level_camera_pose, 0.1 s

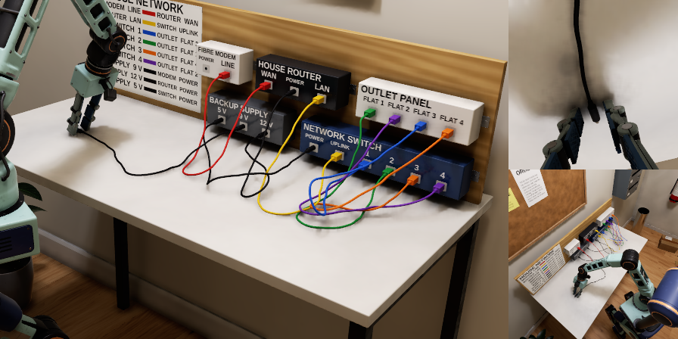R -421 668 1740, -35 90 26, -59 0 -80, 32. Base. Camera 1492, 2 41 91, 100 -4 0
R395667685465590526441500420032 B500500500

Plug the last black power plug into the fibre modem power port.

R395667685466590526440500420022
